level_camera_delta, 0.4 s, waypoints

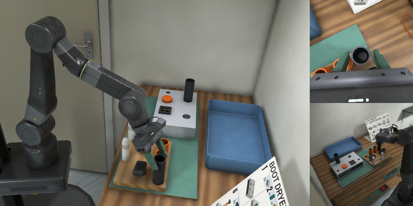R 51 737 757, 45 86 -25, -50 0 -87, 60. Base. Camera 1673, 3 55 83, 100 -5 0

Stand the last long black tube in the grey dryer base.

R502515498500500500500 B500500500
